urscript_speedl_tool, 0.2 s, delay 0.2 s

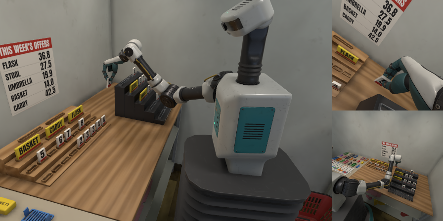R -278 383 1114, -14 99 0, -97 -14 21, 4, tips 14 38 125, 23 57 125, 6 56 126, -10 43 56, -22 41 51. Base. Camera 619, 4 44 89, 100 -9 0

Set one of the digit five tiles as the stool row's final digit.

speedl(in_tool([-0.186, -0.095, -0.096, 0.11, -0.01, -0.03]), a=5)
rq_move(255)
set_thumb([0.000, 0.000, 0.000])
set_index([0.000, 0.000, 0.000])
set_middle([0.000, 0.000, 0.000])
set_ring([0.000, 0.000, 0.000])
set_little([0.000, 0.000, 0.000])
set_base([0.000, 0.000, 0.00])
